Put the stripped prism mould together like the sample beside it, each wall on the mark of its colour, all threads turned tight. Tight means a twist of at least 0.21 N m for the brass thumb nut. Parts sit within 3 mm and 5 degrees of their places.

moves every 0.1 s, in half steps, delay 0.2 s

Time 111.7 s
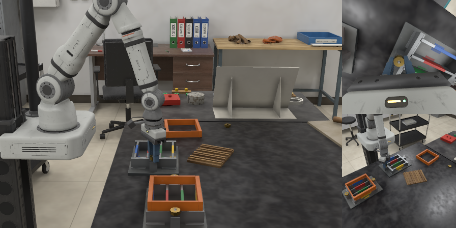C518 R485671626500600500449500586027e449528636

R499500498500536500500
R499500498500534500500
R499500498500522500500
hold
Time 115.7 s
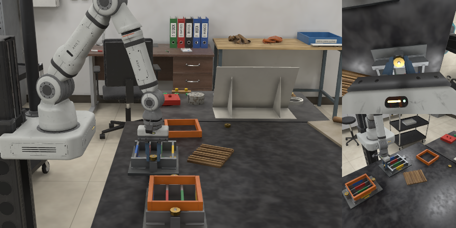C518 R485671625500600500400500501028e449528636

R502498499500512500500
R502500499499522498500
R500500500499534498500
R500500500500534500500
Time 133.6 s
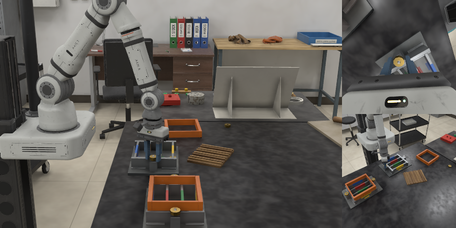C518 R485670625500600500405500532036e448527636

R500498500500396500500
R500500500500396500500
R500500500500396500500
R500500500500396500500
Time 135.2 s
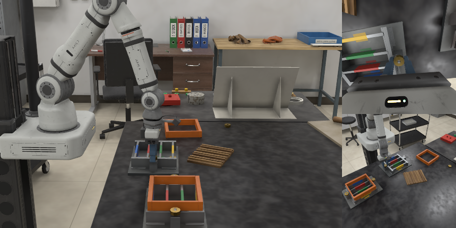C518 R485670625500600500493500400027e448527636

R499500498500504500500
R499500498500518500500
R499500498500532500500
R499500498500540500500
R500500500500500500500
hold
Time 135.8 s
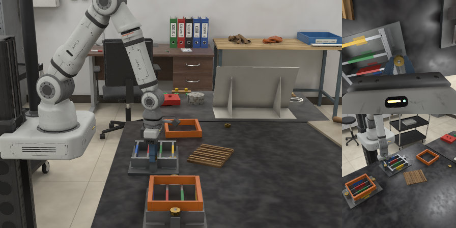C518 R485670625500600500481500402027e448527636

hold
hold
hold
R500500500500502500500
R500500500500522500500
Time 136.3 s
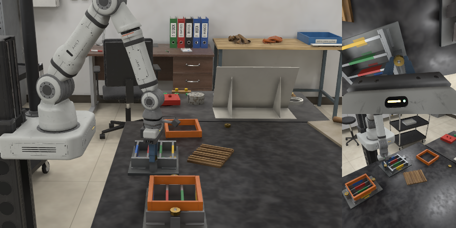C518 R485670625500600500481500402027e448527636

R500500500500540500500
R500500500500532500500
hold
hold
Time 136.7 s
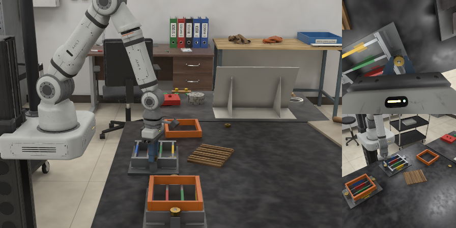C518 R485670625500600500465500406027e448527636

R500500500500504500511
hold
hold
hold
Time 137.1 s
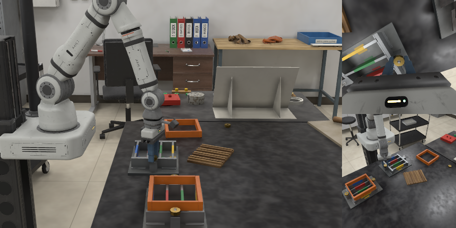C518 R485670625500600500463500407033e448527636

R500498500500500500500
hold
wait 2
R504470505500500500509
R511442517
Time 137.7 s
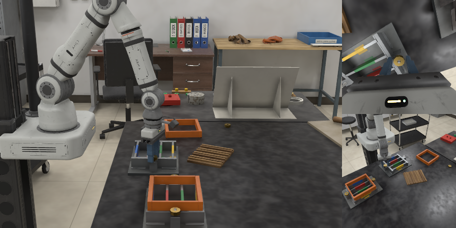C518 R485670625500600500462500407038e448527636

R528432546500492500500
R548440574500484500500
R565464594500480500500
R569488601500476500500
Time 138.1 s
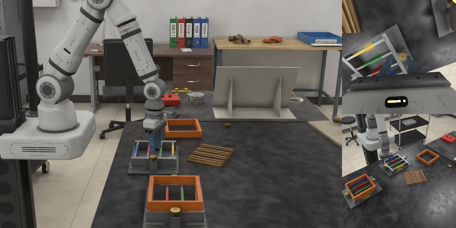C518 R490659632500600500466500406047e441522644

R569506606502474499500
R569512606502472499500
R571514604500470497500
R571516604500468497500
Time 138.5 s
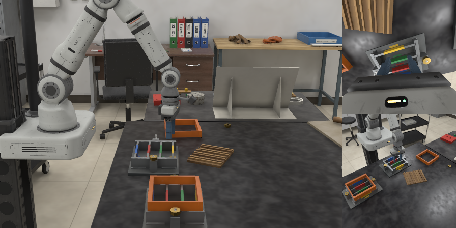C518 R503656651500600500481500402047e446524653

R571516604502468496500
R571516604504468495500
R572514606502466493500
R572514606501466492500
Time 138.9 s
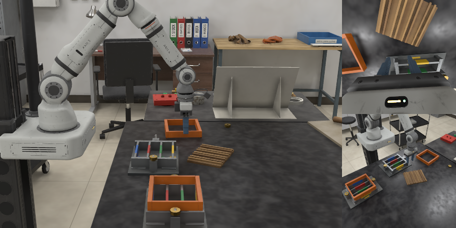C518 R518659674502600500504500400047e455532664

R572516606503466490500
R571516604504466489500
R574514605504468489500
R574514605506468488500
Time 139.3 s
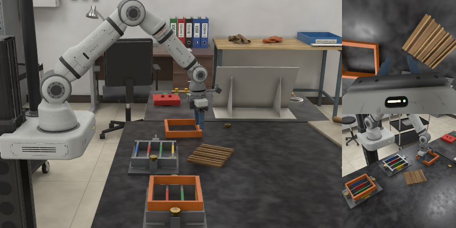C518 R535662700508600502532500405047e465545678

R572514606509470488500
R572514606509470488500
R573516608509472488500
R574518605509474488500
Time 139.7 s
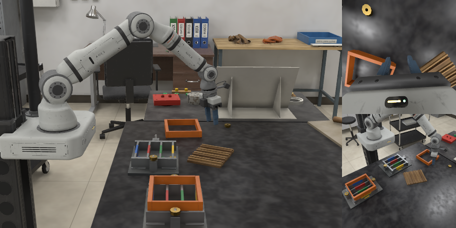C518 R549665720513599508551500414047e470555686

R570520600509476488500
R564524589509480488500
R546530566507488492500
R529532541505494496500
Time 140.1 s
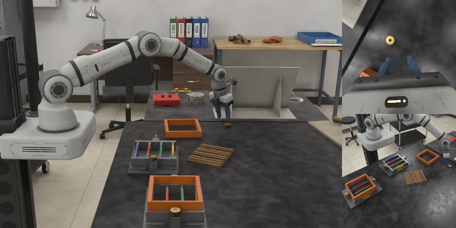C518 R565668743518597516567500426047e477576696

R516520518
hold
hold
hold
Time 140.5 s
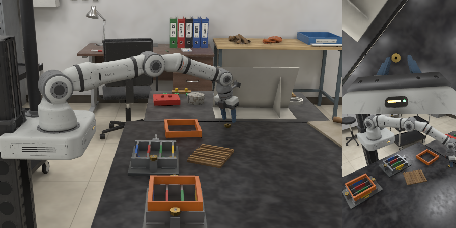C518 R572674754520596521571500430047e480596700

R493516508
R488532514
R489540511
R495538504
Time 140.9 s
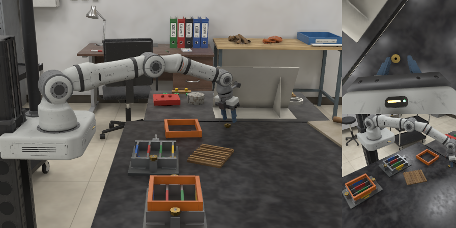C518 R571676755521596521571500430047e479597701

R499524498
hold
hold
R500500500500500500460
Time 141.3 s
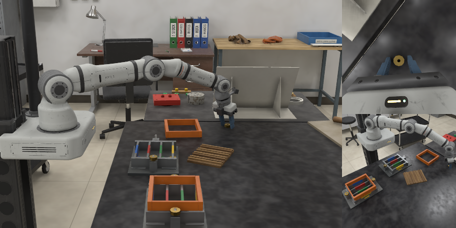C518 R570682756521596521571500430047e479601701

R500500500500500500460
R500500500500500500460
R500498500500500500460
R500500500500500500463
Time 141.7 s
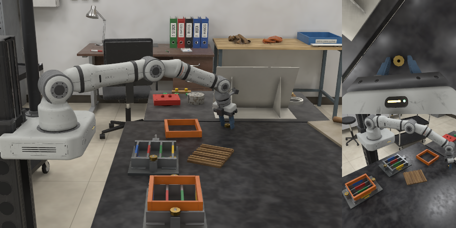C518 R570682756521596521571500430041e479601701

hold
R499494498
R492472493
R482448484500498500500
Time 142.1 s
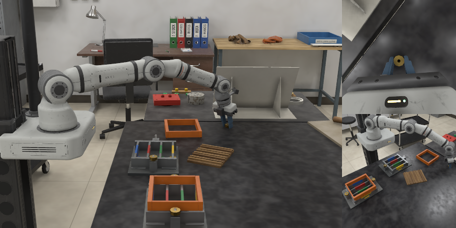C518 R570682756521596521571500430027e479601701

R459438464500488500500
R438444447500478500500
R422454432500466500500
R411468422498456501500
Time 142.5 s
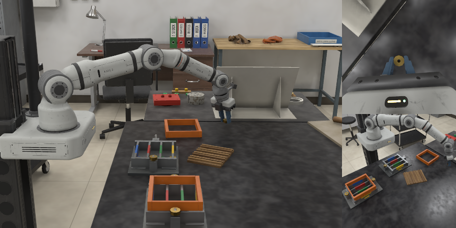C518 R566674752520595522574500433027e477584699

R406480418498448501500
R405484420498444501500
R403486418498440501500
R404486415500438503500
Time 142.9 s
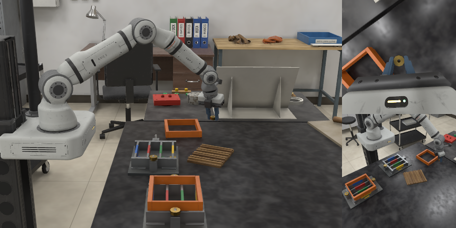C518 R545666734512595528593499463027e469553686

R404486415500438503500
R404486415498436501500
R402486417498438501500
R404488415500438503500
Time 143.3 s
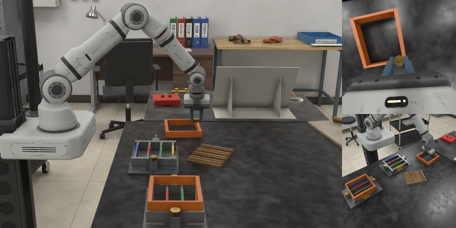C518 R524663716499595530600499508027e462540676

R405488414500440503500
R405488414498444501500
R409492419498452501500
R415498424498458501500
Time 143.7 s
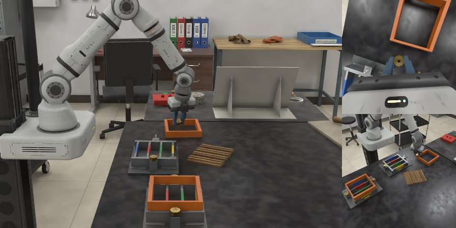C518 R506661699487595527589499546027e456533670

R435508439500470503500
R455518459501484502500
R477518477500492500500
R491508492
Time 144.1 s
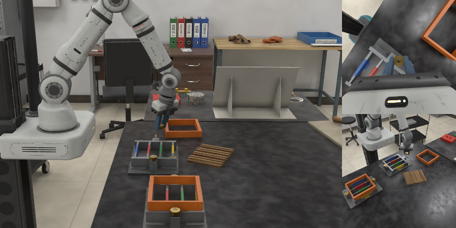C518 R488660684480596521572500570027e449527663

hold
hold
hold
hold
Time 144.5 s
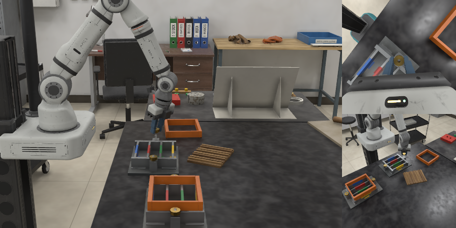C518 R485662681479596521569500572027e450527662

R500500500498500501500
R500506497497500502500
R500510497497498502500
R500512500
R500510500498500501500
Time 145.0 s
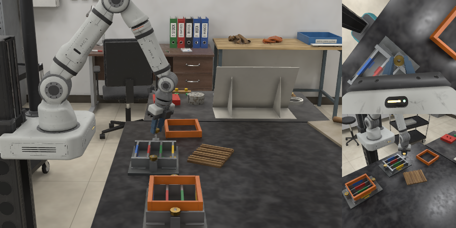C518 R485663681478596520569501572027e450528662

R500510500
R500510500
R500516500
R500500500
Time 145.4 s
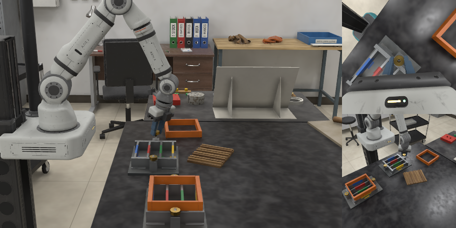C518 R485665681477596519569503573027e452529663

hold
hold
hold
hold
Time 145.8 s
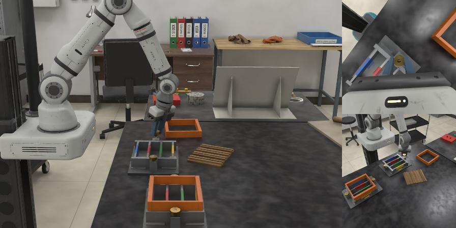C518 R485665681477596518569503573027e452529663

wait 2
R501500502
R501502502
R502502496
hold
R499502496
R500502497
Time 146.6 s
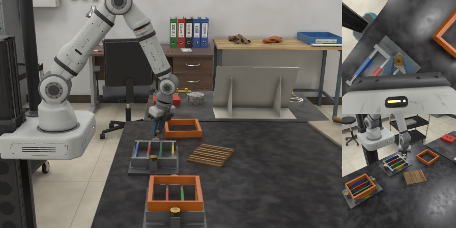C518 R485665681477595519569503573027e453529663

R501502502
R500502503
hold
R499500498
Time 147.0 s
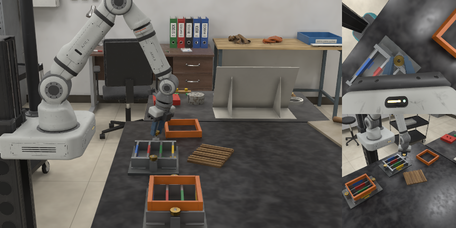C518 R485665681477596518569503573027e452529663

R499498496
R499502496
R499506496
R500510497
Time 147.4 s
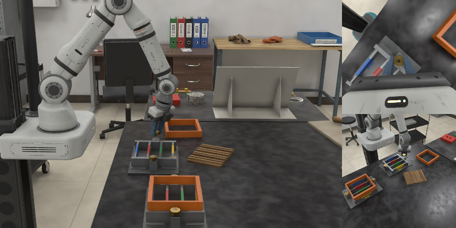C518 R485665681477596518569502573027e452529663

R500512497
R500512497
R502512499
R502510499
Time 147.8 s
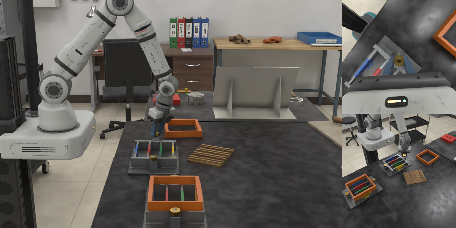C518 R485667681477595519569502573027e454530663

hold
hold
R500500500500500500500
hold
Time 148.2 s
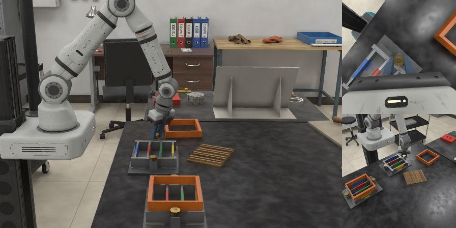C518 R485669681477596519568502573027e455531663

hold
hold
R500500500500500500511
R502502499
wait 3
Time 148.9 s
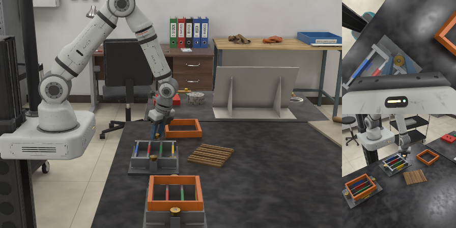C518 R485669681477596519569502573036e455531663

hold
R500500500498500497500
R499502498488500484500
R497502500476500473500
R497500502474500470500
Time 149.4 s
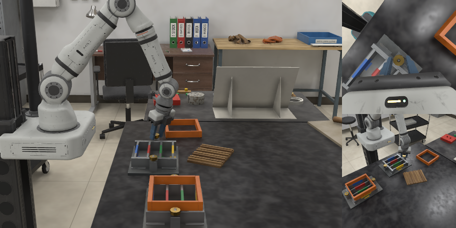C518 R485669681478596518569502573038e455531663

R500500503479500473500
R501500502491500485500
hold
hold
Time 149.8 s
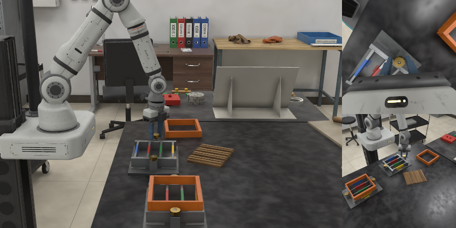C518 R485670681499600501569500573038e448527670

R500498500500500500462
hold
hold
hold
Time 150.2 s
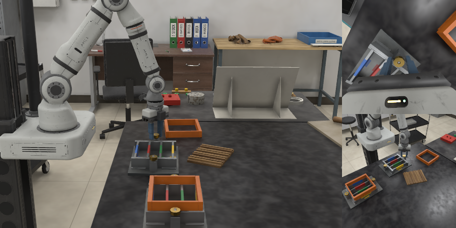C518 R485669681500600500569500572036e447527670

hold
hold
R500502500500504500500
R502502499500520500500
R502504499500542500500
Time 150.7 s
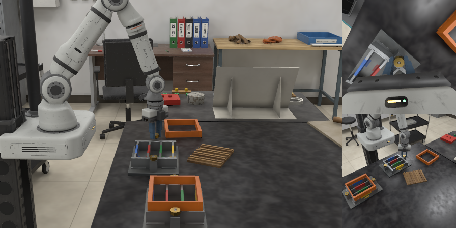C518 R485669681500600500569500572027e447527670

R502504499500574500500
R502504499498604501500
R500504497498616501500
R500502497500620500500
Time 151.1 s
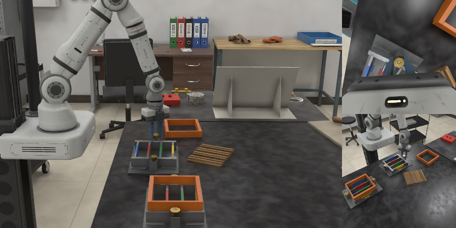C518 R485669681500600501588500547027e447527670

R499502498500620500500
R498502497498620501500
R498502497501620502500
R496502498501620502500
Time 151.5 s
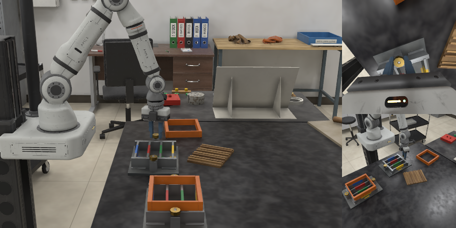C518 R485669681500600500588500453027e447527670

R496502498500620503500
R494502499501620502500
R494502499501620502500
R494502502501620502500
